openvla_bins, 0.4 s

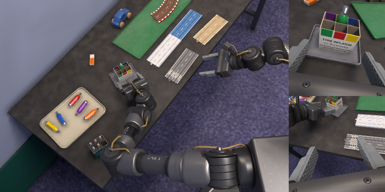R 251 -126 1366, -79 8 61, 23 -88 41, 70. L -75 -76 1540, -39 -48 78, 88 -45 17, 94. Camera 1393, -6 -45 -89

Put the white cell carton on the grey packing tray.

128 128 128 128 128 128 163 139 131 82 128 128 128 245
